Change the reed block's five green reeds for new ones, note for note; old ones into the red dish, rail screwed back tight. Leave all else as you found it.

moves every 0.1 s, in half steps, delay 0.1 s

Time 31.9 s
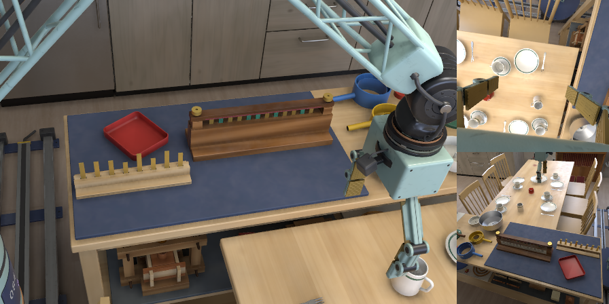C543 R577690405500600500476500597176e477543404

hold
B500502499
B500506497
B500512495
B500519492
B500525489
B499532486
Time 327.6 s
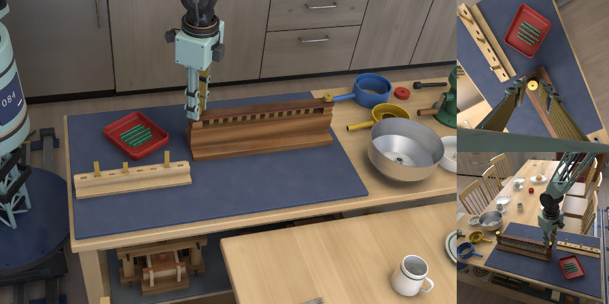C543 R492726532500600500522500598034e429543547

R500500500500414500500
R500500500500414500500
R500500500500414500500
R500500500500414500500
R500500500500414500500
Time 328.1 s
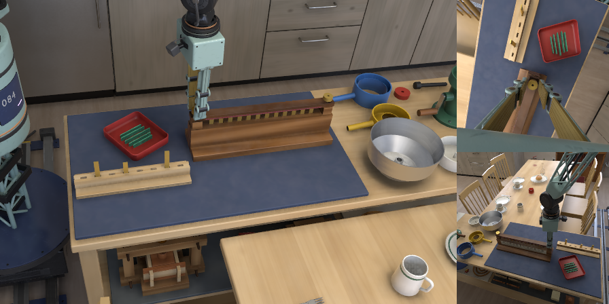C543 R492726532500600500447500585034e429543547

R500500500500414500500
R500500500500414500500
R500500500500414500500
R500500500500414500500
R500500500500412500500
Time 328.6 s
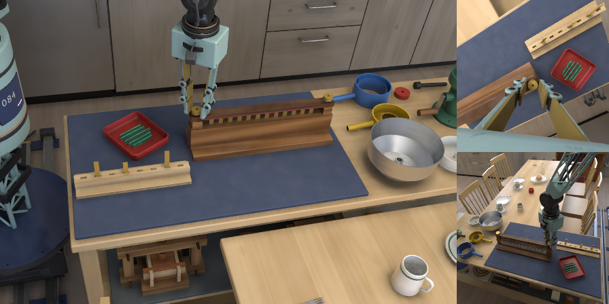C543 R492726532500600500403500523034e429543547

R500500500500414500500
R500500500500414500500
R500500500500414500500
R500500500500414500500
R500500500500414500500
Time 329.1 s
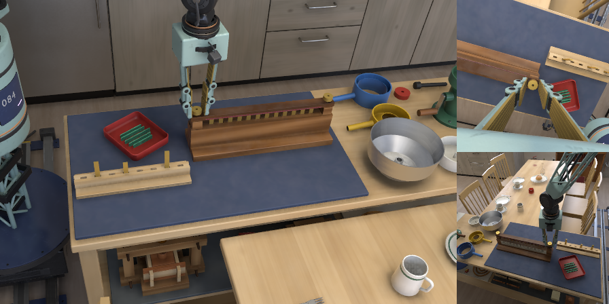C543 R492726532500600500414500449034e429543547

R500500500500414500500
R500500500500424500500
R500500500500454500500
hold
hold
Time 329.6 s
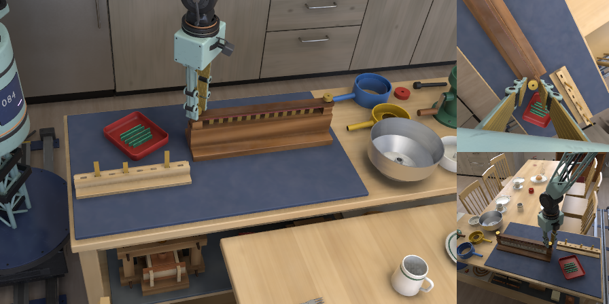C543 R492726532500600500458500409034e429543547

R500500500500502500465
hold
hold
hold
hold
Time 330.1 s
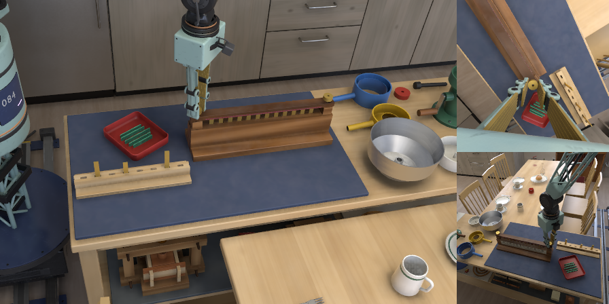C543 R492726532500600500457499410025e429543547

hold
R500498500500510500500
R500498500500540500500
R500500500500570500500
R500500500500586500500
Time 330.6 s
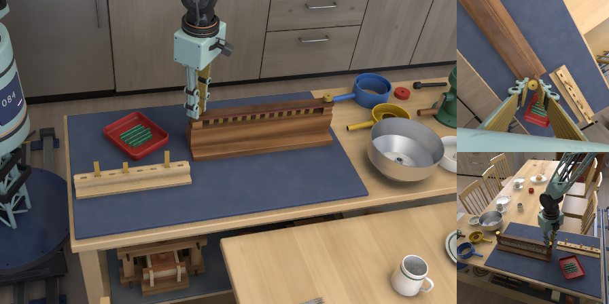C543 R492726532500600500441499419024e429543547

R500500500500588500500
R500500500500586498500
R500500500500586498500
R500500500500586500500
R500500500500586500500
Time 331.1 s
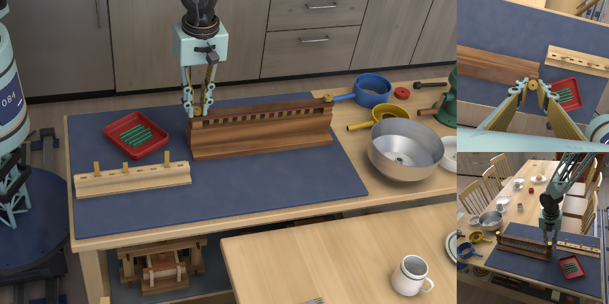C543 R492726532500600500401500483024e430543547

R500500500500586500500
R500500500500586500500
R500500500500588500500
R500500500500586500500
R500500500500586500500
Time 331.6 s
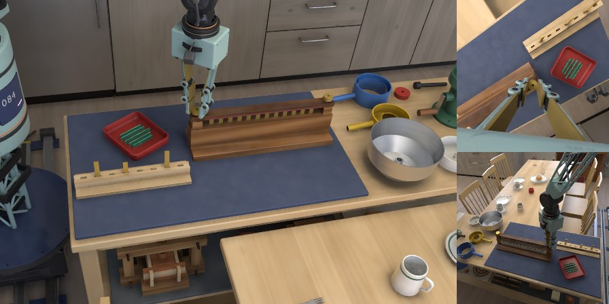C543 R492726532500600500418500557024e430543547

R498500500500586500500
R498500500500588500500
R498500500500586500500
R498500500500586500500
R498500500500586500500
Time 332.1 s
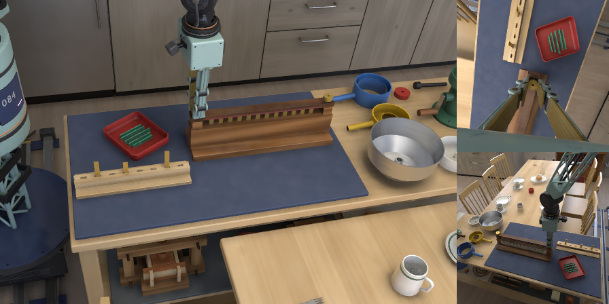C543 R492726532500600500481500598024e429543547

R498500500500586500500
R498500500500588500500
R498500500500588500500
R498500502500586500500
R500500502500586500500
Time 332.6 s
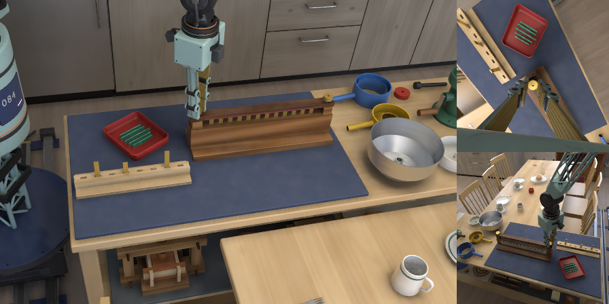C543 R492726532500600500556500583024e429543547

R500500502500586500500
R500500500500586500500
R500500500500586500500
R500500502500586500500
R500500502500586500500
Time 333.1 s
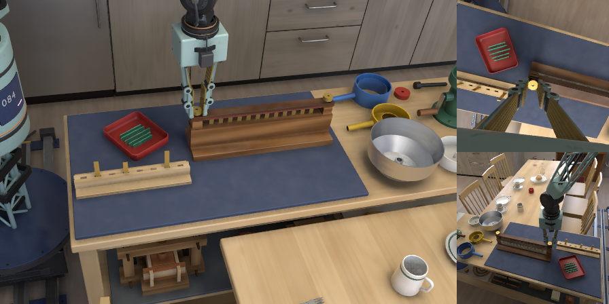C543 R492726532500600500598500520024e429543547

R500500502500586500500
R500500500500586500500
R500500502500586500500
R500500502500586500500
R500500502500588500500
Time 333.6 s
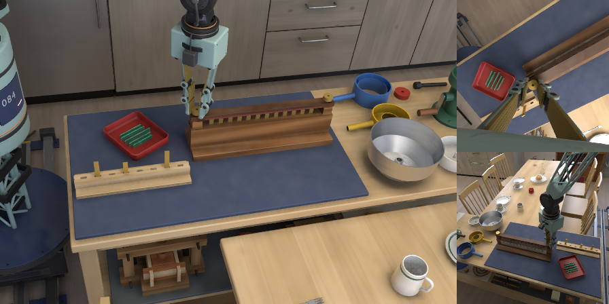C543 R492726532500600500584500446024e429543547

R500500500500588500500
R500500500500586500500
R500500500500586500500
R500500500500586500500
R500500500500570500500
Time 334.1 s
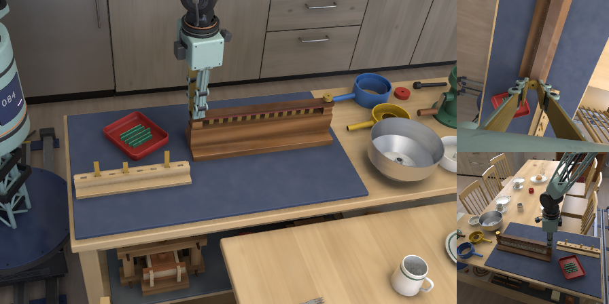C543 R492726532500600500522500403024e430543547

R500500500500538500500
R500500500500512500500
hold
hold
R500500500500500500510
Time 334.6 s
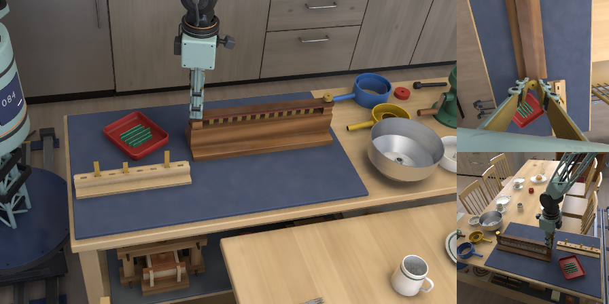C543 R492726532500600500497500400024e430543547

hold
hold
hold
R500500500500484500500
R500500500500452500500
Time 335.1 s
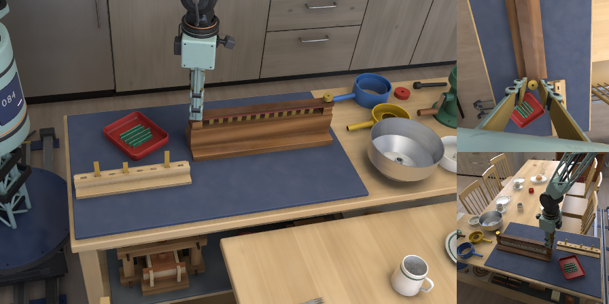C543 R492726532500600500498500400035e430543547

R500500500500424500500
R500500500500414500500
R500500500500414500500
R500500500500414500500
R500500500500414500500
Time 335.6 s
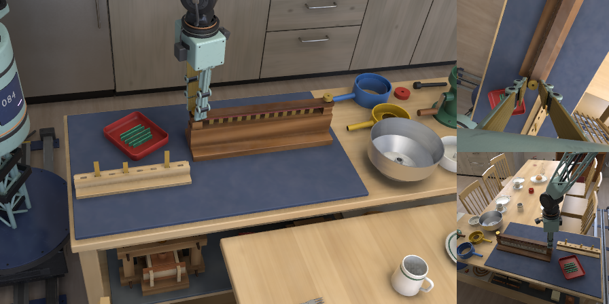C543 R492726532500600500561500421035e429543547

R500500500500414500500
R500500500500414500500
R500500500500414500500
R500500500500414500500
R500500500500414500500
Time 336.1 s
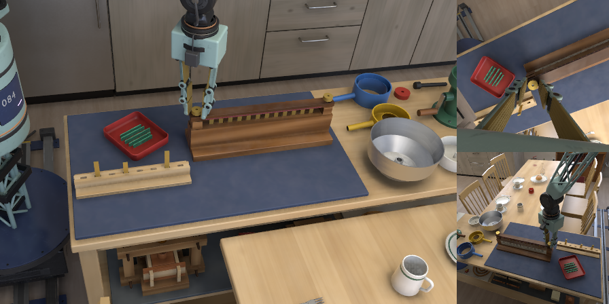C543 R492726532500600500599500486035e429543547

R500500500500414502500
R500500500500414502500
R500500500500414500500
R500498500500414500500
R500498500500414500500
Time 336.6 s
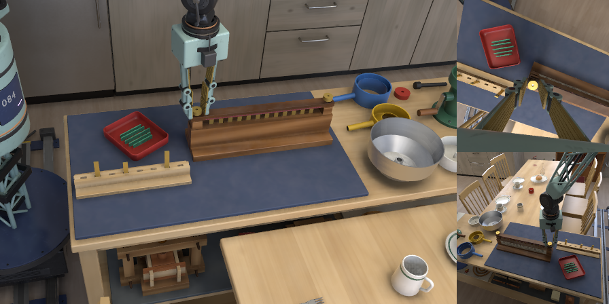C543 R492726532500600500581500559035e429543547

R500500500500414500500
R500500500500414500500
R500500500500414500500
R500500500500414500500
R500500500500414500500
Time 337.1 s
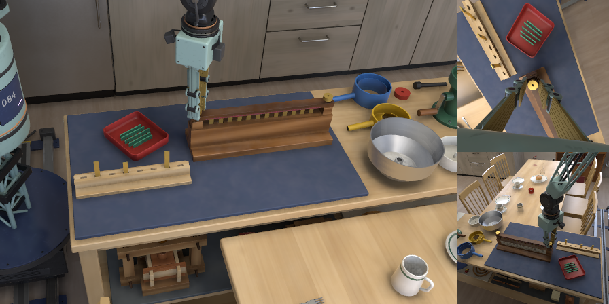C543 R492726532500600500516500599035e429543547

R500500500500418500500
R500500500500446500500
R500500500500478500500
hold
R500500500500500500465
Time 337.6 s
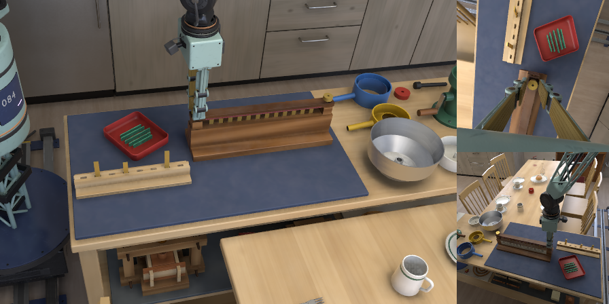C543 R492726532500600500469500595035e429543547

hold
hold
hold
hold
hold
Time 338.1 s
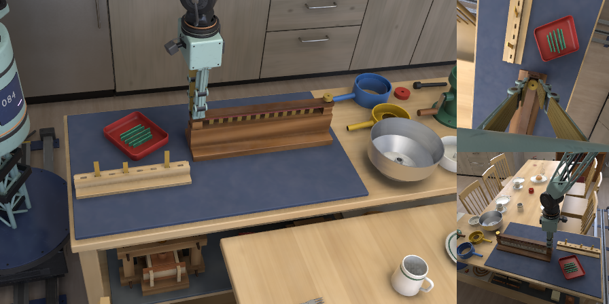C543 R492726532500600500469500595026e429543547

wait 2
R500500500500536500500
R500500500500570500500
R500500500500586500500
R500500500500586500500
R500500500500588500500
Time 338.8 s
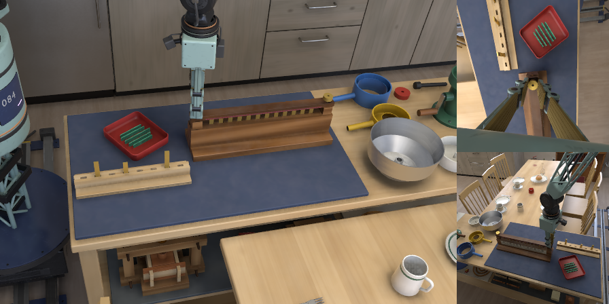C543 R492726532500600500515500599026e429543547

R500500500500588500500
R500500500500586500500
R500500500500586500500
R500500500500586500500
R500500500500584500500
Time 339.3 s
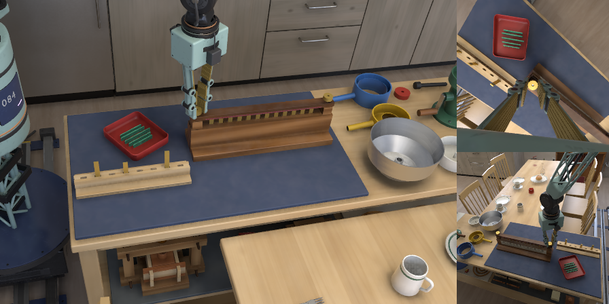C543 R492726532500600500580500560026e429543547

R500500500500568500500
R500500500500550500500
R500500500500540500500
R500500500500538500500
R500500500500538500500
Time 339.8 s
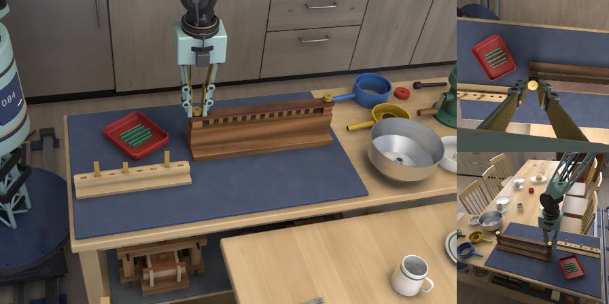C543 R492726532500600500599500512026e429543547

R500500500500540500500
R500500500500540500500
R500500500500538500500
R500498500500538500500
R500498500500538500500
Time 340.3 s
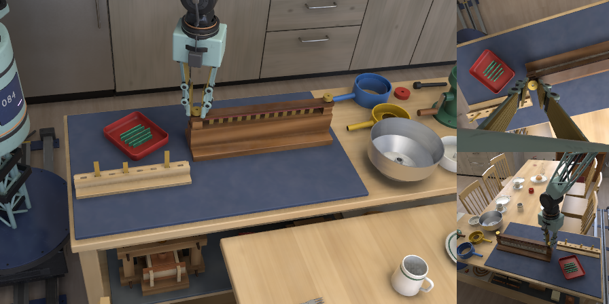C543 R492727532500600500597500478025e430543547

R500498500500540500500
R500498500500538500500
R500498500500530500500
R500498500500522500500
R500500500500500500500
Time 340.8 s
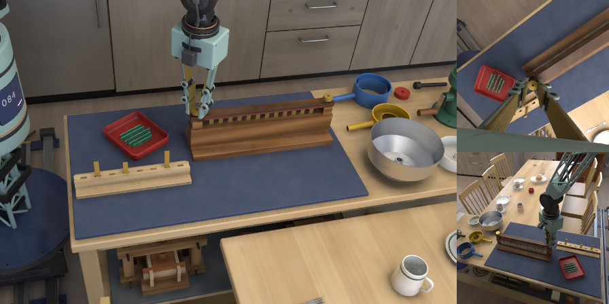C543 R492727532500600500587500451024e430543547

hold
hold
hold
hold
R500500500500510500500
R500500500500522500500
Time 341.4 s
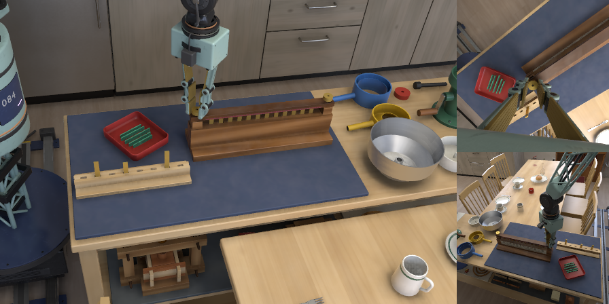C543 R492727532500600500587500450024e430543547

R500500500500522500500
hold
hold
R500500500500504500519
hold
hold
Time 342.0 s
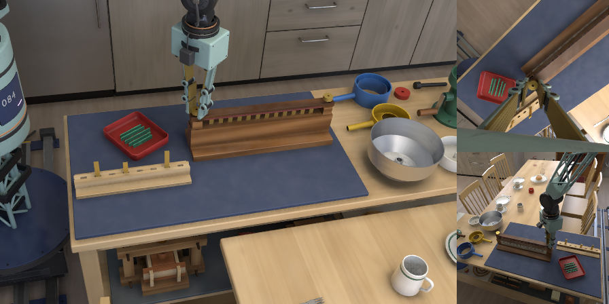C543 R492727532500600500583500444024e430543547

hold
hold
hold
hold
hold
R500476500
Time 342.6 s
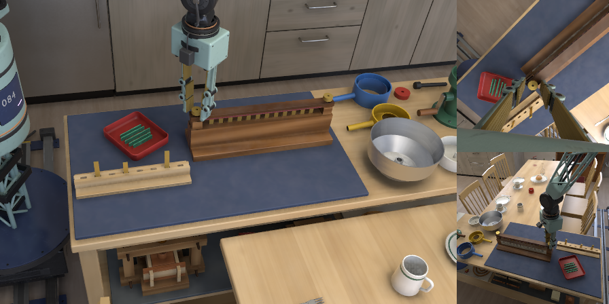C543 R492727532500600500582500443044e430543547

R500448500500500500540
R498416500500500500540
R494402501500500500540
R475400506500500502540
R452408511500500502540
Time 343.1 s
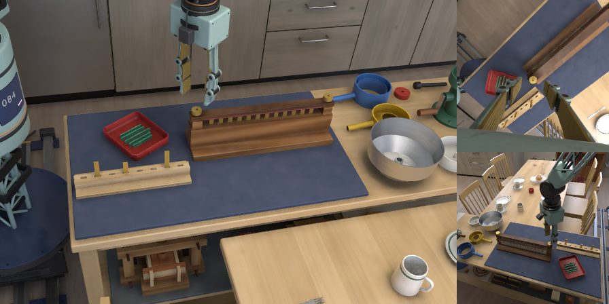C543 R490707533501600499582499442080e415532551

R431428515502500502540
R420444518502500502540
R429464515502500502540
R449476512500500502540
R473490506501500504539
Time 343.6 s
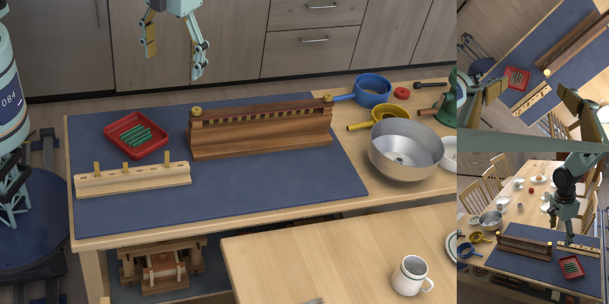C543 R474693536502600499582498442151e396521555

hold
hold
hold
hold
hold
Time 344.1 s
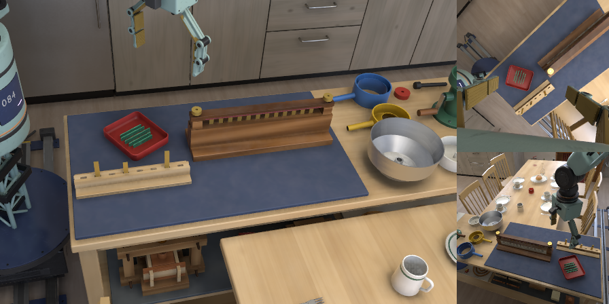C543 R472693537500600500582500443176e395521555

hold
hold
hold
hold
hold
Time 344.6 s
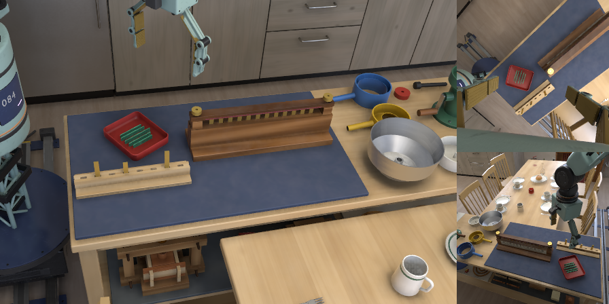C543 R472693537500600500582500443176e396521555

hold
hold
hold
